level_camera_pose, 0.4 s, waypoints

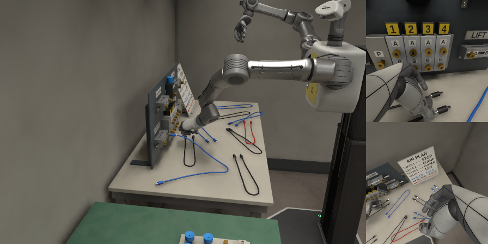R 358 254 2021, 0 66 -75, -51 64 57, 24, tips 15 30 134, 25 71 135, 6 70 135, -11 71 131. L 30 711 1613, 2 83 56, 100 0 -2, 11, tips 17 -31 122, 18 -71 123, 7 -47 80, -11 -43 72. Base. Camera 759, 0 37 93, 100 0 0
R589563755500566425449564557024t500500500i500500500m500500500r500500500 L508678653502583556600500498011t500500500i500500500m500500500r500500500 B500500500

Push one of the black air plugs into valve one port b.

Rt500499499m500501500 L503685660501583556600500499012 B500501500
